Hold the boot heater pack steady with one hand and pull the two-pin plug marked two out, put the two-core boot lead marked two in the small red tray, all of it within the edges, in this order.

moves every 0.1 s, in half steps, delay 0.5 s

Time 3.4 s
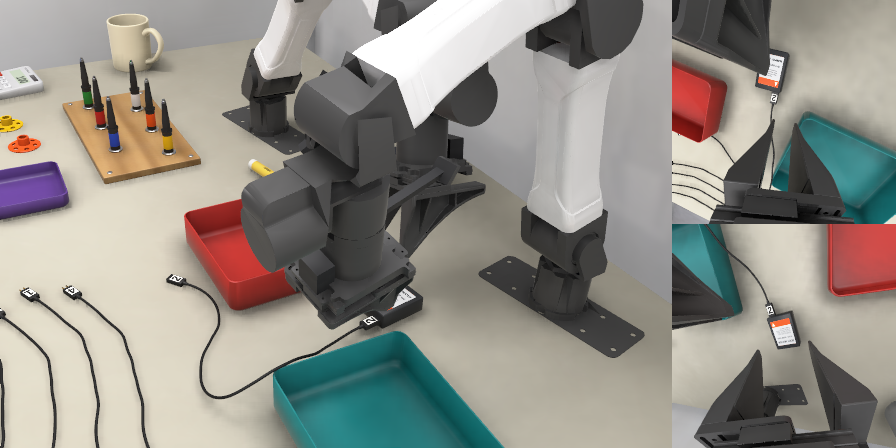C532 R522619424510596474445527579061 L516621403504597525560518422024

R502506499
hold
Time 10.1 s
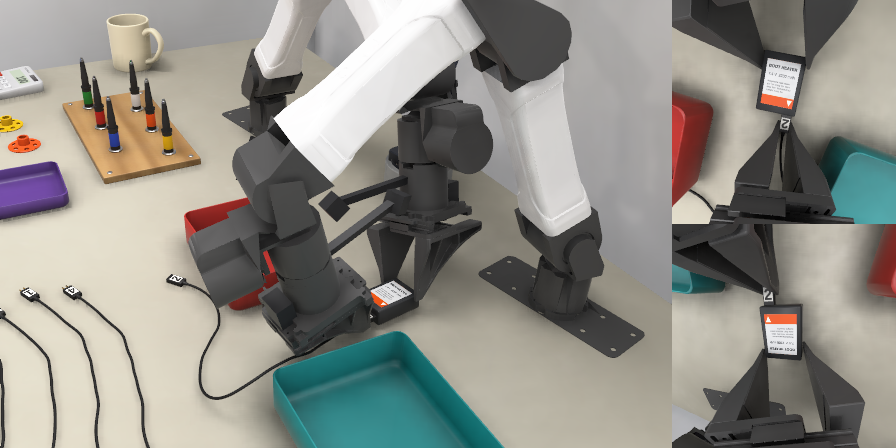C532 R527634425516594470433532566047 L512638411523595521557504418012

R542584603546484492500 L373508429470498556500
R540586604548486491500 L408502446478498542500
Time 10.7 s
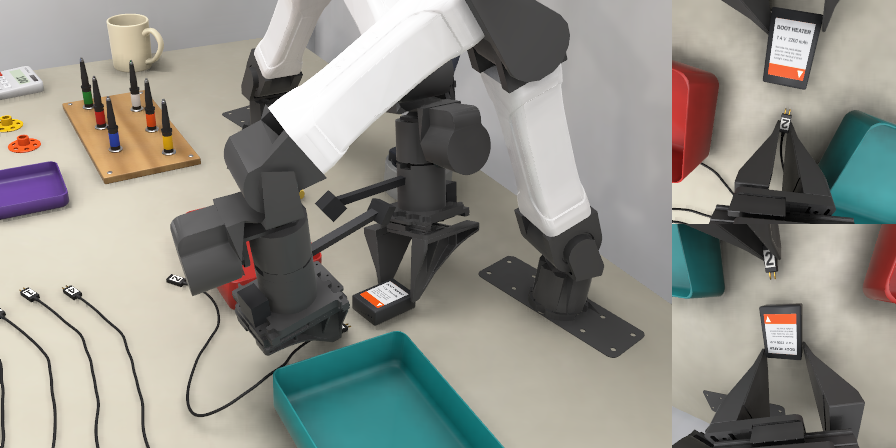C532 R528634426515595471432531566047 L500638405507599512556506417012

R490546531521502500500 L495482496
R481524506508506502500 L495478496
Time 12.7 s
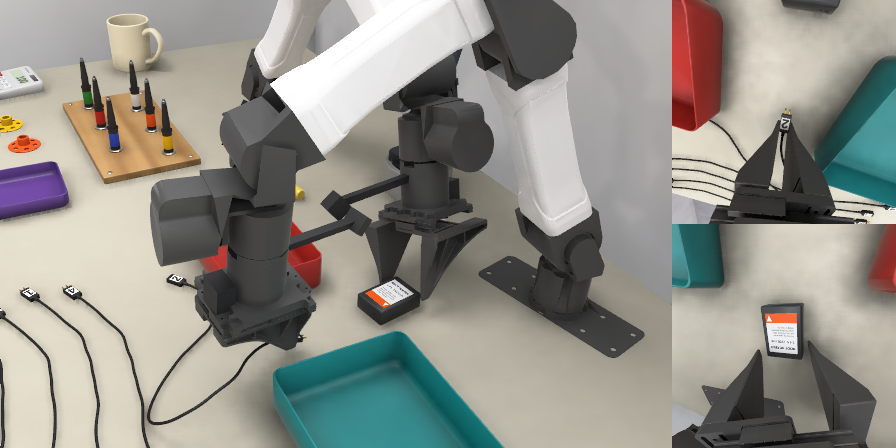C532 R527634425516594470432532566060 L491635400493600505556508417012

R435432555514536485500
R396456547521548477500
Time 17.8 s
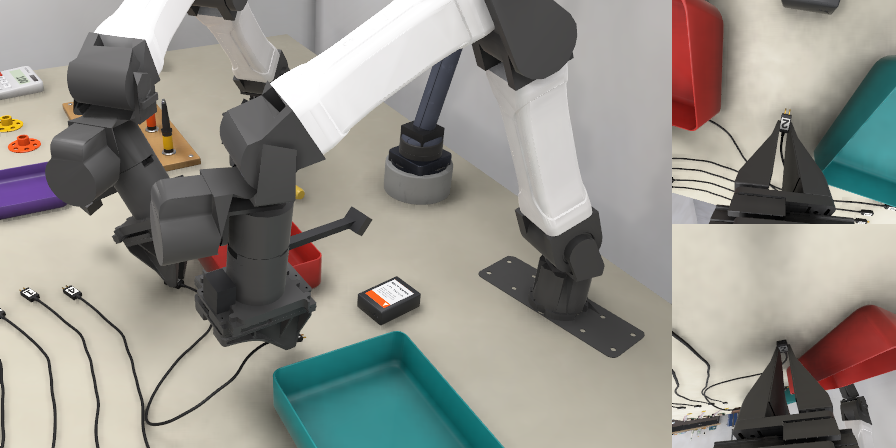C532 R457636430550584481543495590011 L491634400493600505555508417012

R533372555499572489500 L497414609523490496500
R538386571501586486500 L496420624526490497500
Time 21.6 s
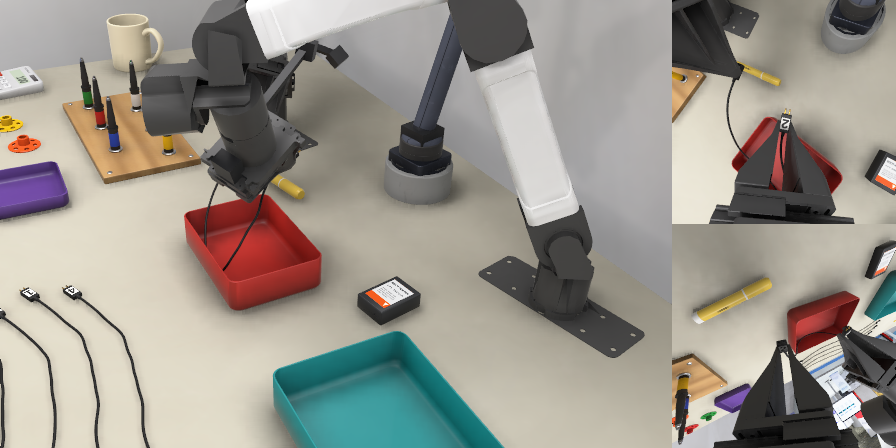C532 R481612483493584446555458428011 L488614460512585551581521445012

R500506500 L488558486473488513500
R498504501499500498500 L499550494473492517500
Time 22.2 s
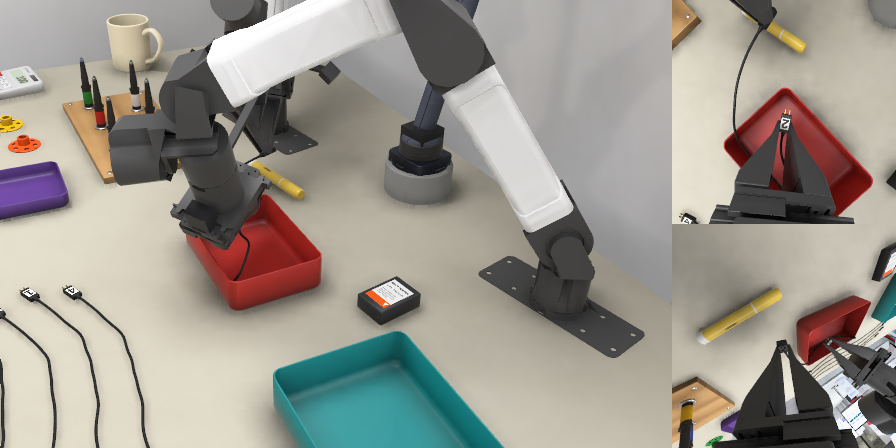C532 R480619484499583445551452428011 L477627455508590543590512458012

hold
hold
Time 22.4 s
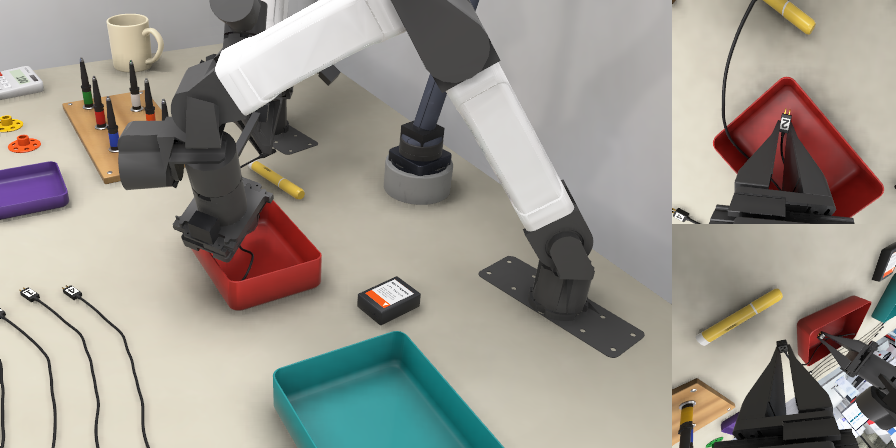C532 R480620485500583445550452428011 L476633454503593536591512460012

L501500502499500503514
hold
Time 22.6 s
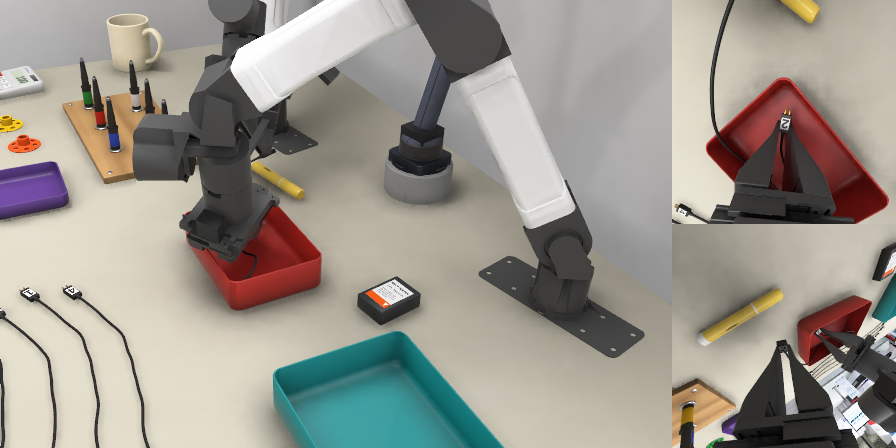C532 R480620485500583445550452428011 L477635454498596529590515459012

hold
hold
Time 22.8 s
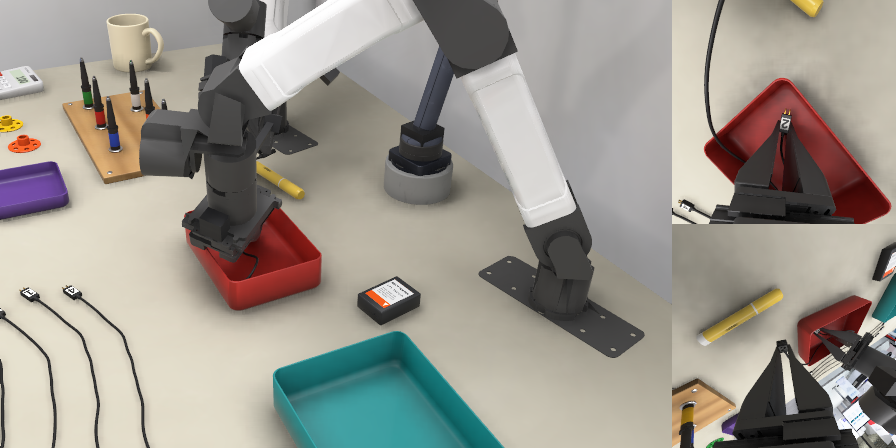C532 R480620485500583445550452428011 L477636454496596527590516460012

hold
hold
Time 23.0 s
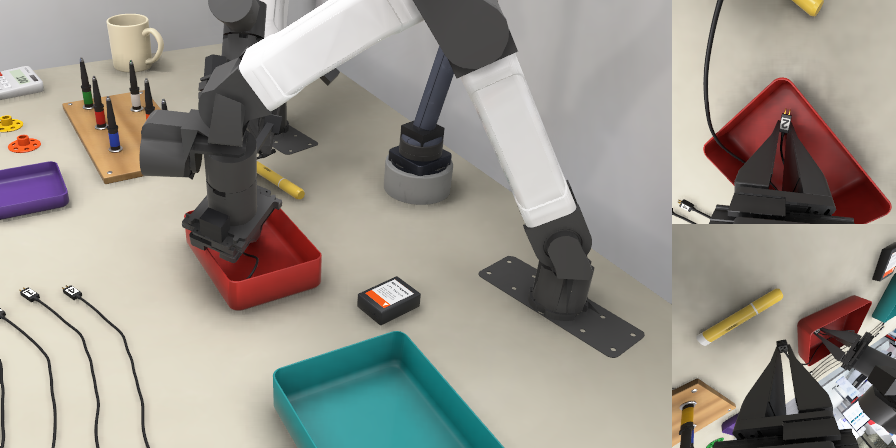C532 R480620485500583445550452428011 L477636454496596527590515460012

L498494501
L500482500
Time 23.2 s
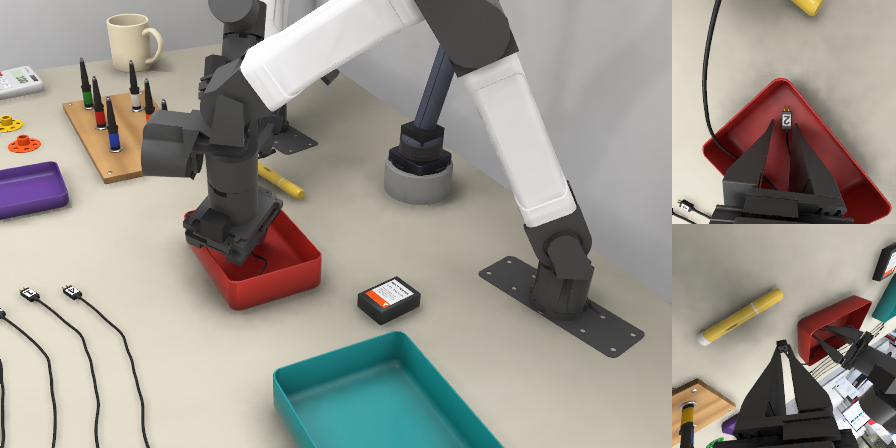C532 R480620485500583445550452428011 L477637454495596527590516460026

R501500497 L500464500
R507500487503506501500 L501436502498500501500
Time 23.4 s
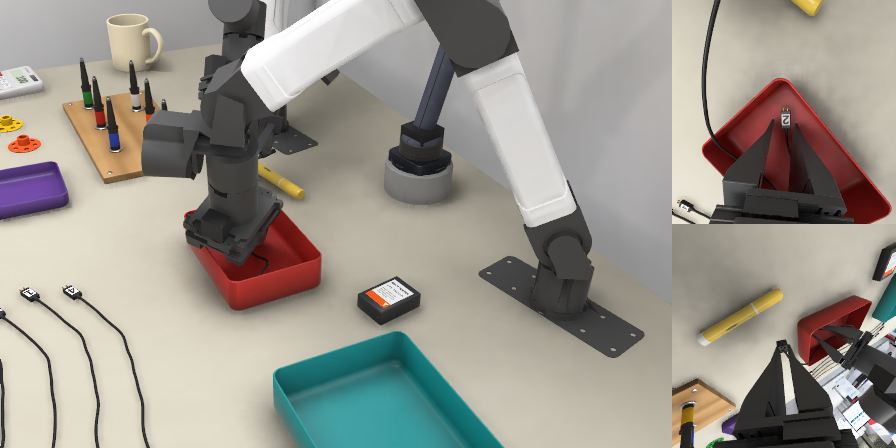C532 R480620485500583445550452428011 L477637454495596527590516460026

R511500475507512501500 L502414499
R523498455513522499500 L512402484499498503500
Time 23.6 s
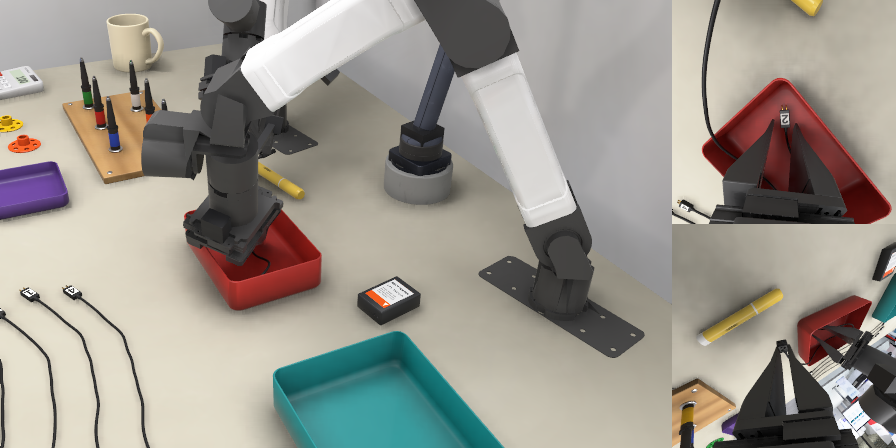C532 R480620485500583445550452428011 L477637454495596527590516460026

R529494438519530501500 L525406472498494505500
R536494425523536501500 L545422445497482515500
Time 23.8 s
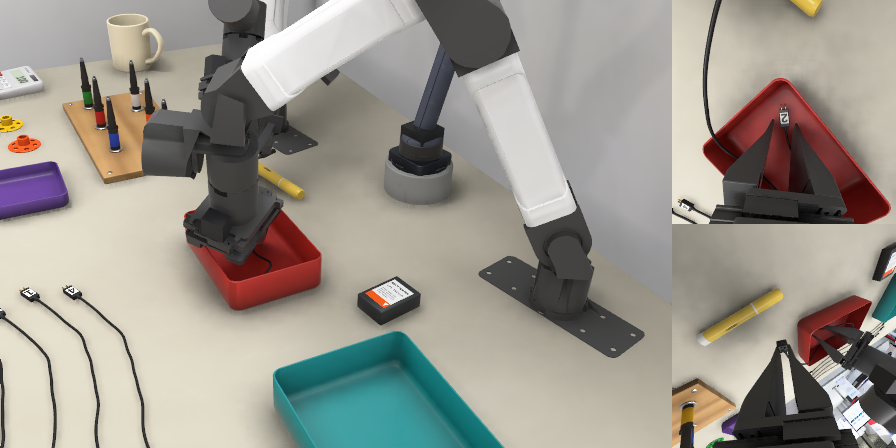C532 R480620485500583445550452428011 L477636454495596527590516460026

R535496420527540499500 L560438420497468527500
R529500417529548495500 L583450398494456533500
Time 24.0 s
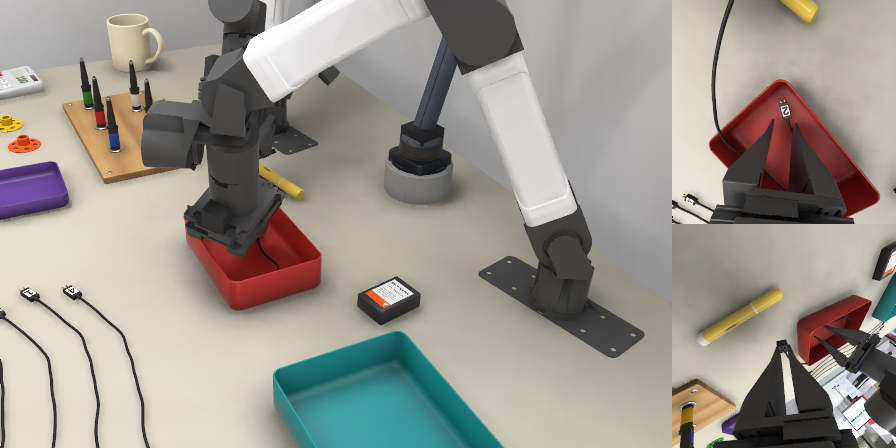C532 R480620484499583445550452427011 L477632454495596527590516460026

R519504416532556491500 L594458385489448538500
R510508416533562489500 L598462380486446540500
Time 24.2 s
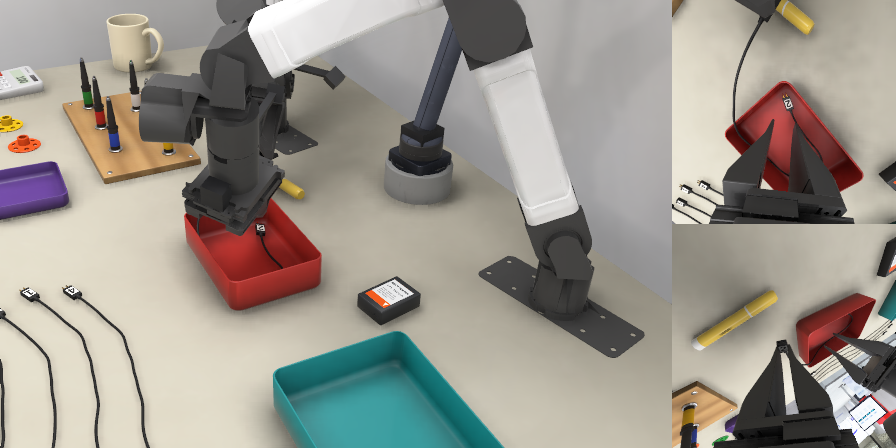C532 R482620481497586448545455423011 L478624453495596527590516460026

R504510417533562489500 L601466378482444538500
R501512421532554491500 L600468379478444535500
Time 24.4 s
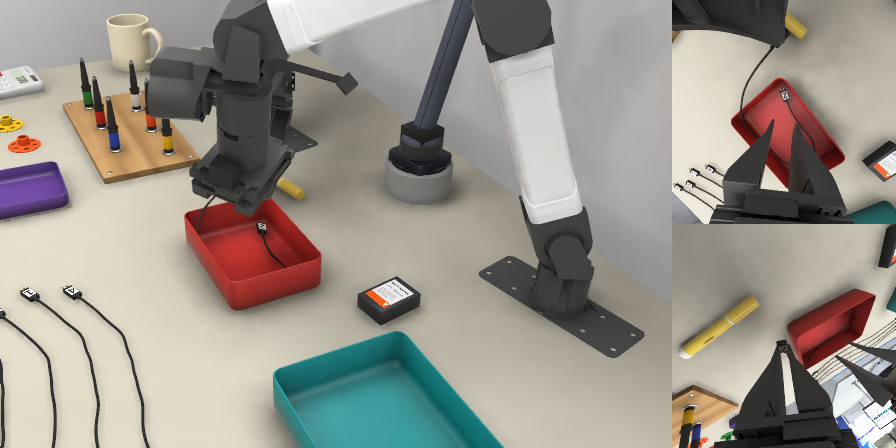C532 R485620475491589455537460416011 L480617450490596526591519463026

R494514425530546492500 L595470387478448531500
R490518430531536494500 L585474402480456525500
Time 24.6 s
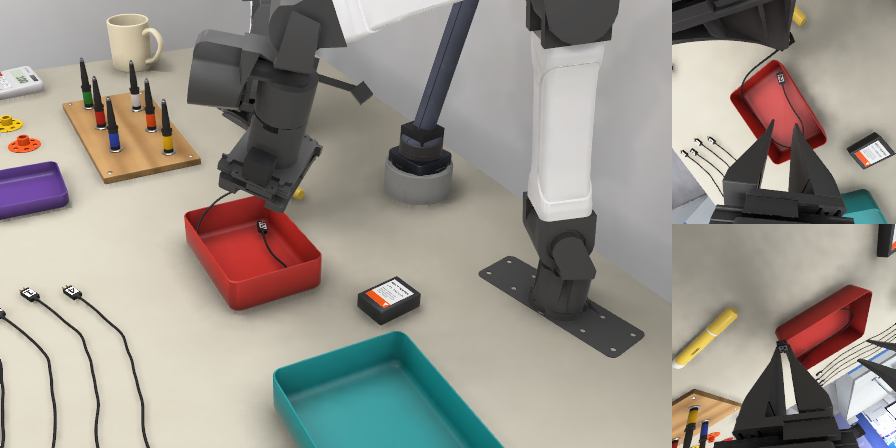C532 R488619468487592463525467409011 L487612441478595523593528474026

R489524435529530495500 L572478420481464520500
R491534448528520500500 L554484444486472515500
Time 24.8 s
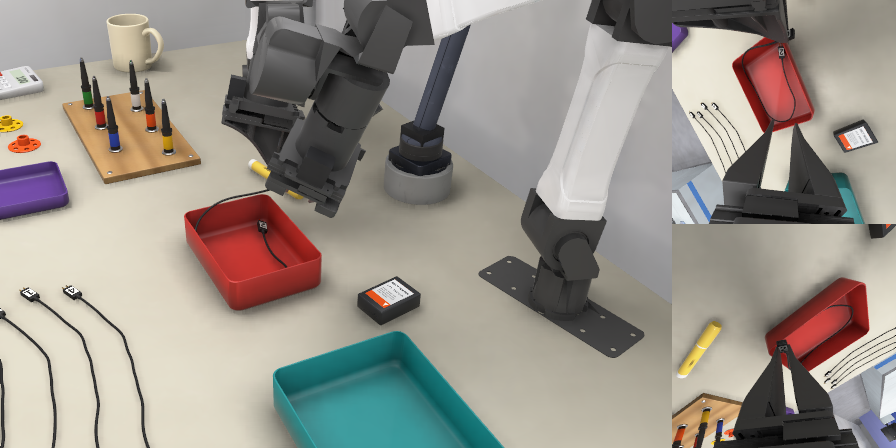C532 R489620460485596475507475403011 L494608431463592514591539488026

R493544463526510506500 L538490462490480510500
R494548478522502511500 L523496480
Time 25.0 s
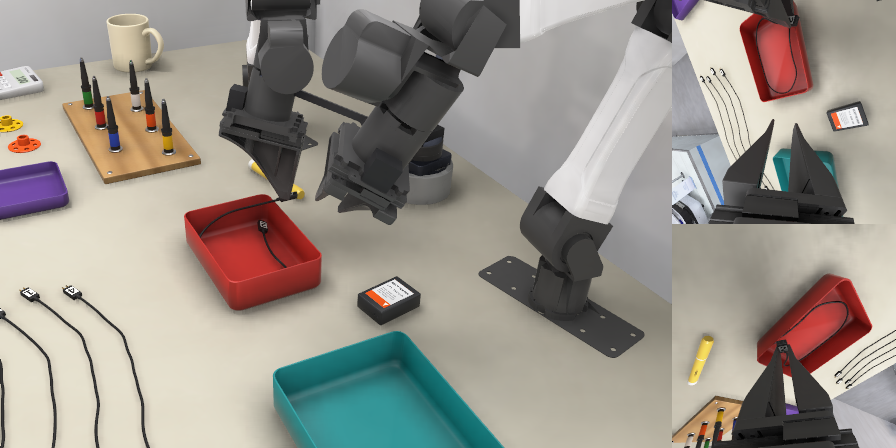C532 R489620453485598486489484402011 L503604420451587501587549501026

R492550486519498512500
R494544494512496514500
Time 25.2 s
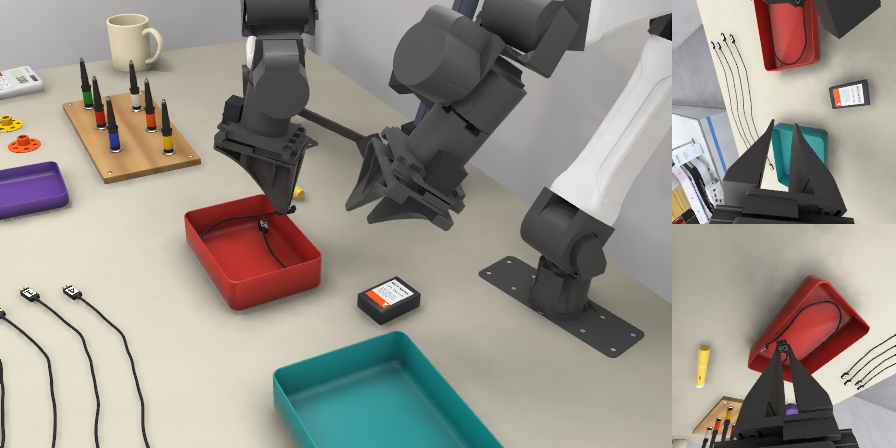C532 R489621447486599496478493403011 L510601410444582487582557509026

R499538498510494513500
R501524502
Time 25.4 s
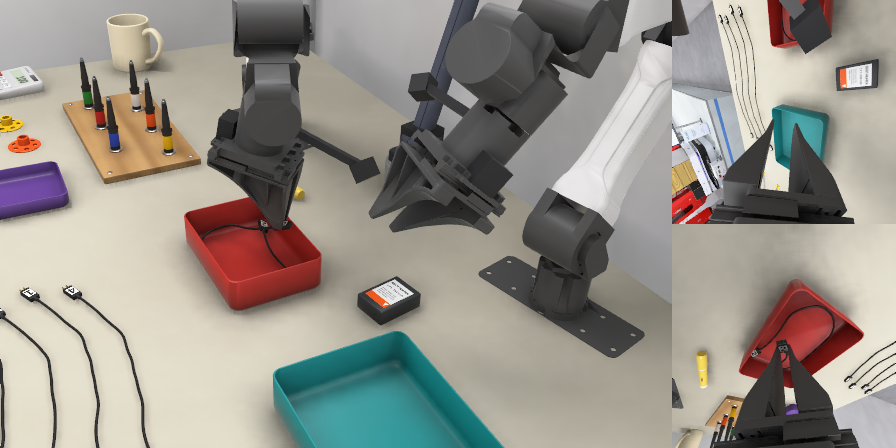C532 R488624442486599505471501404011 L515600405442578478578562514026

hold
hold
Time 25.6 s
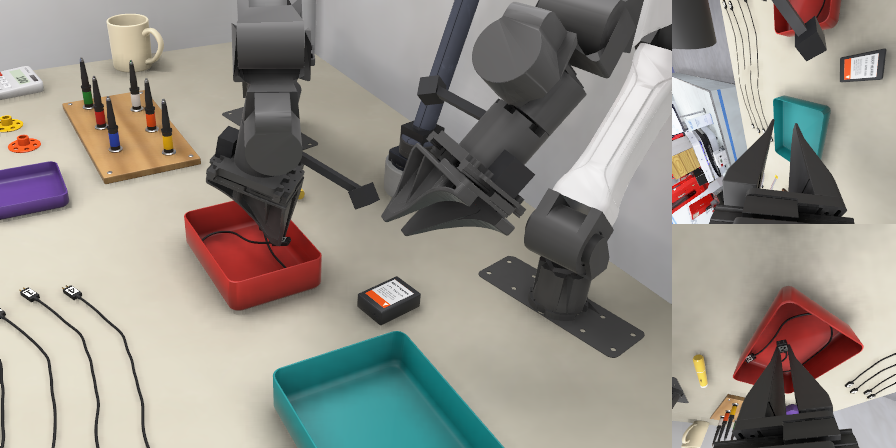C532 R488628439484598512470507405011 L518599402441576473576564516026

hold
R501502497501500502514
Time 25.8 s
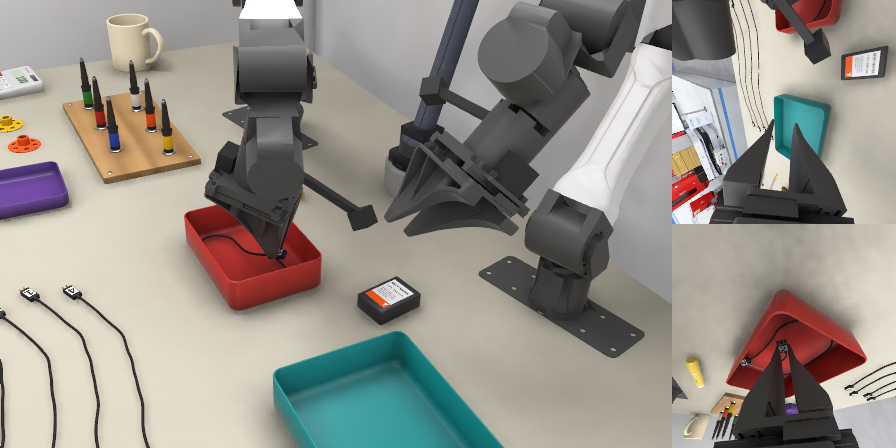C532 R487632439480597516471510405011 L518599402441576473575564516026

hold
hold
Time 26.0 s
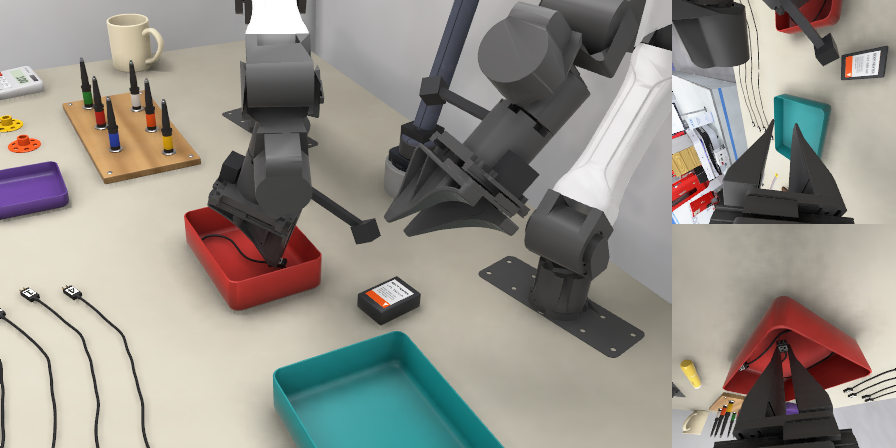C532 R487634439477596518472511405011 L518599402441576473575564516026

hold
hold
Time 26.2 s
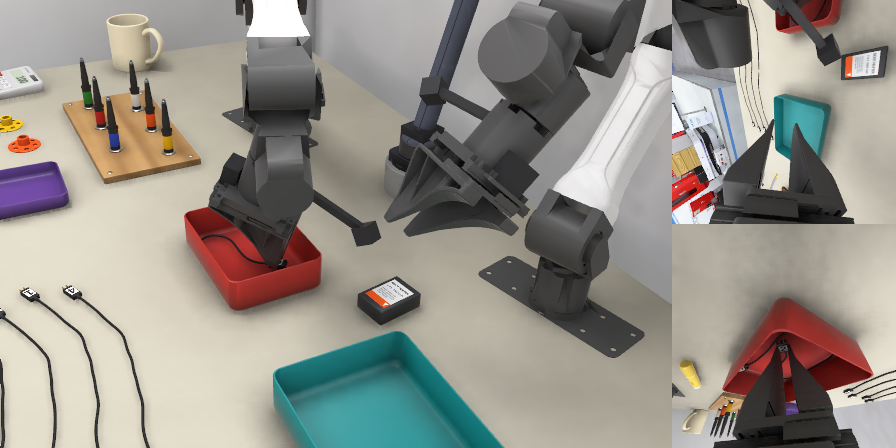C532 R487634439477596518472511405011 L518599402441576473575564516026

hold
R499494503498498501500
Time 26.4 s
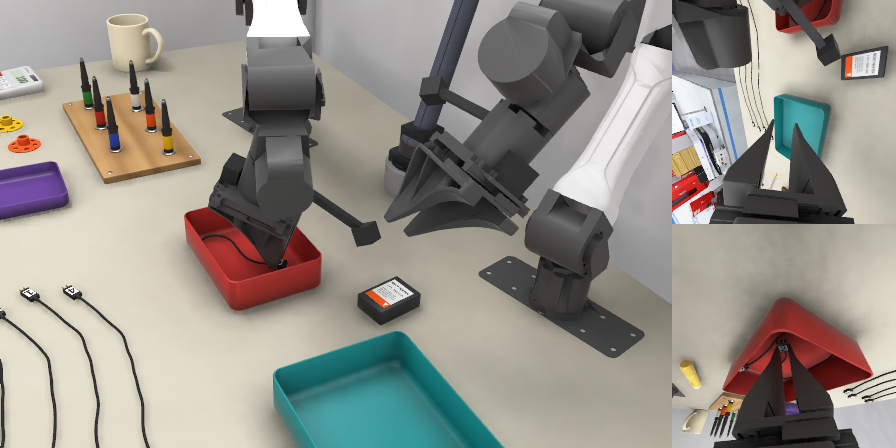C532 R487634439477595518472511405022 L518599402441576473575564516026

R500476504494498501500
R500450509487498501500
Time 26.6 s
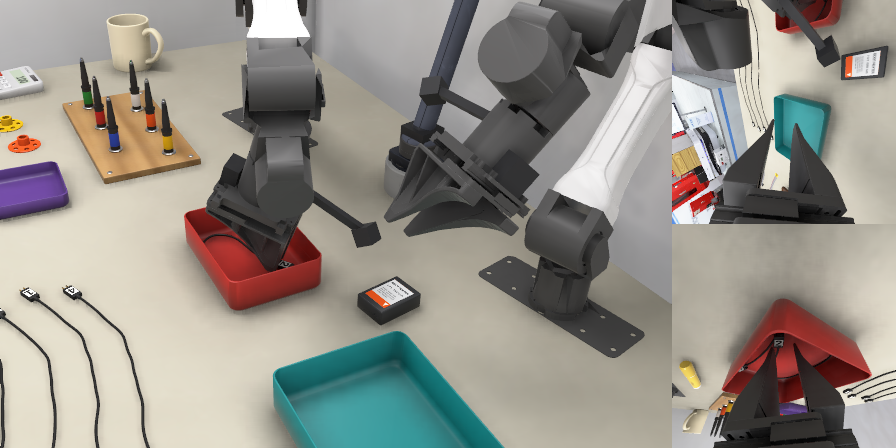C532 R487634439477595518472511405025 L518599402441576473575564516026

R498420513478500498500
R493404520477498497500
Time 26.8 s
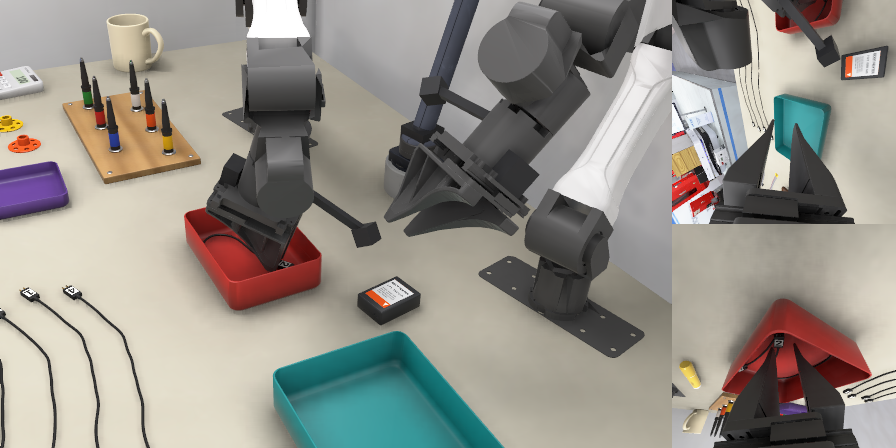C532 R487634439477595518472511405025 L518599402441576473575564516026

R484404532484494495500
R466418549491482492500
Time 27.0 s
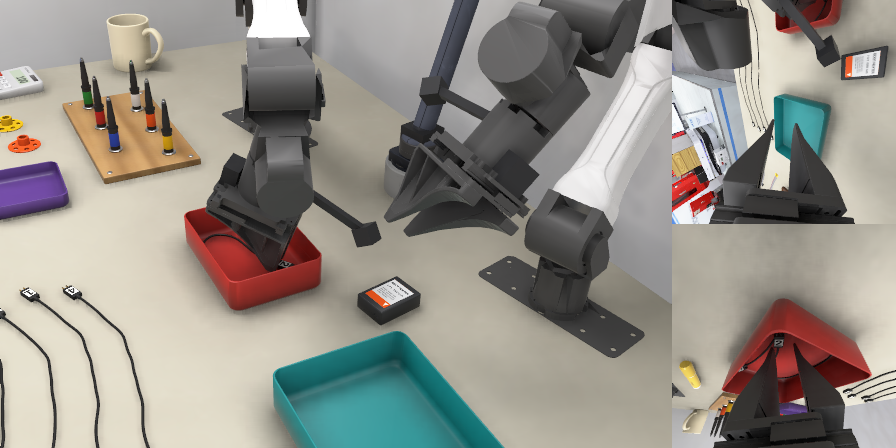C532 R487634439477596518472511405025 L518599402441576473575564516026

R443434569491466484500
R423442587481448483500
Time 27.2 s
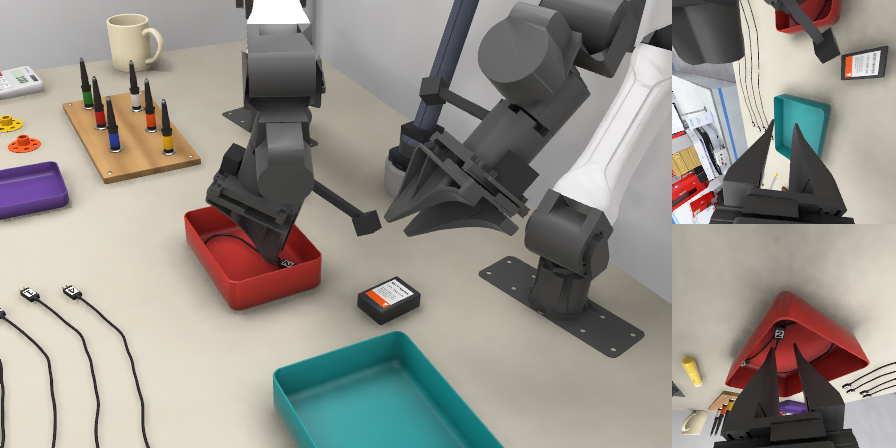C532 R487630439477596514472508404025 L518599402441576473575564516026

R411442599459434489500
R408442602442426503500
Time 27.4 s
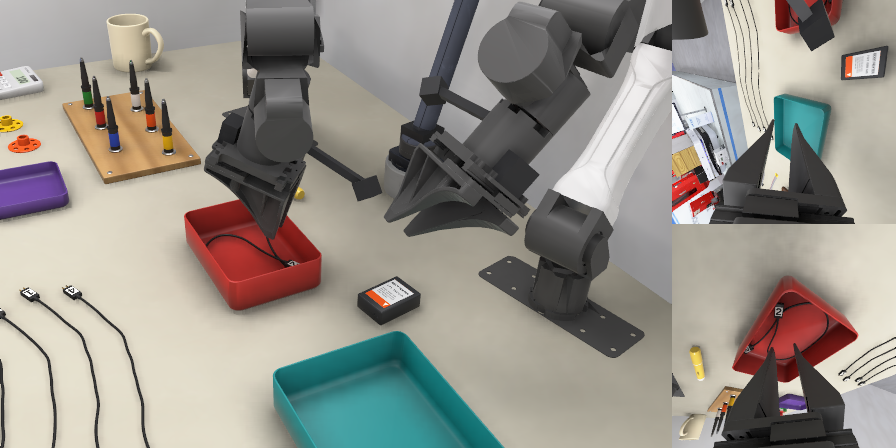C532 R486621441478597507473501404025 L518599402441576473575564516026

R413446602436426520500
R423456592443434532500
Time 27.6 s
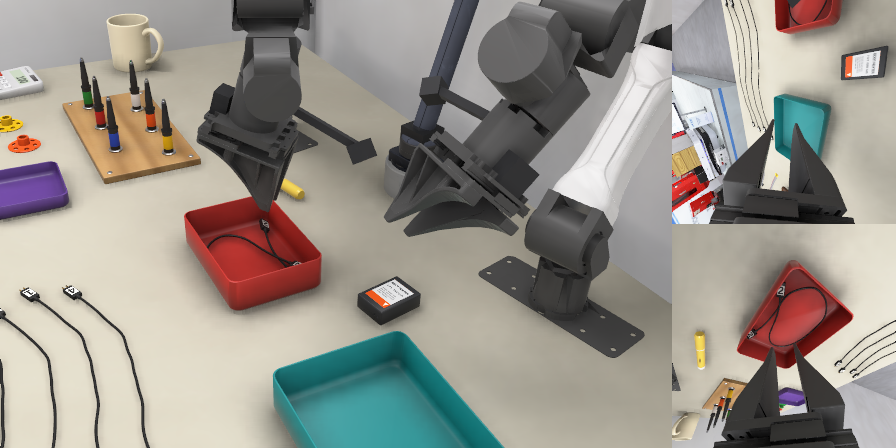C532 R483614445480598504479499402025 L518599402441576473575564516026

R433468577454446540500
R448476559466458538500
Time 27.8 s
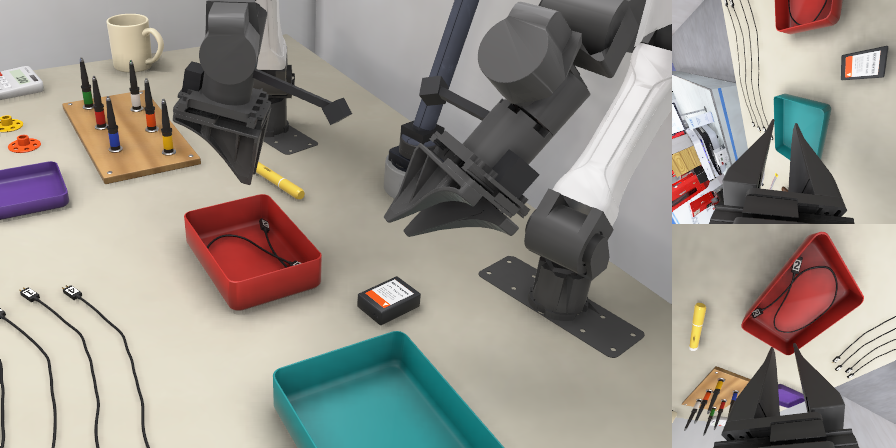C532 R475610452486599495494494400025 L518599402441576473575564516026

R463482544476472530500
R476488527486484520500
